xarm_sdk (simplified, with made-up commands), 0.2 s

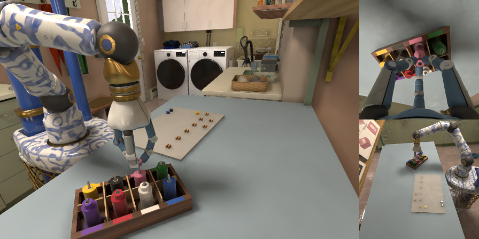R 557 -66 104, 0 0 -100, 99 17 0, 13, tips 0 -13 147, 14 8 147, -13 7 147. Base. Camera 876 -316 365, -55 74 -39, 81 58 -5
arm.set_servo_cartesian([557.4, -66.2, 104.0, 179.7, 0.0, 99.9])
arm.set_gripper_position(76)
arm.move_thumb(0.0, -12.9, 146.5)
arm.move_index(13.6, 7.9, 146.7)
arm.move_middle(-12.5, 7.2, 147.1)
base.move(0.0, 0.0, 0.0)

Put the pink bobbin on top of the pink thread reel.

arm.set_servo_cartesian([557.8, -67.0, 102.8, 179.5, 0.2, 100.1])
arm.set_gripper_position(0)
arm.move_thumb(-1.0, 0.1, 139.5)
arm.move_index(-2.7, -1.3, 137.3)
arm.move_middle(5.4, -4.2, 135.5)
base.move(-0.1, -0.1, 0.0)
